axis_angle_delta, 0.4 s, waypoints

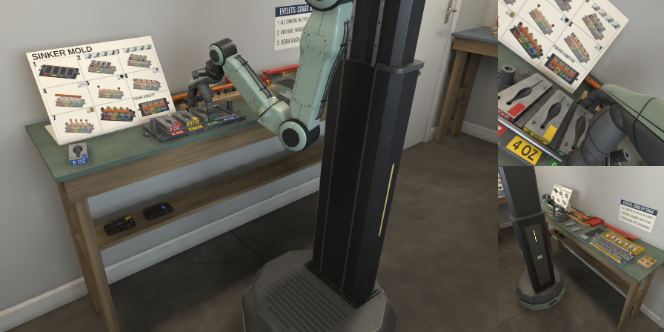R 204 -452 900, -1 -1 -100, 0 -100 1, 107, tips 19 -4 148, 31 121 150, 8 121 150, -14 52 67. Base. Camera 844 719 1420, -51 -71 -49, -81 59 -1

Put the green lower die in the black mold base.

position: 1.3 0.0 2.5; rotation: -0.06 -0.05 -1.00 0.5; gripper: 11.5; thumb: 0.0 -1.0 -0.1; index: 0.0 0.4 -0.1; middle: 0.0 0.6 0.1; ring: 0.1 -0.3 0.8
base: 0.0 0.0 0.0
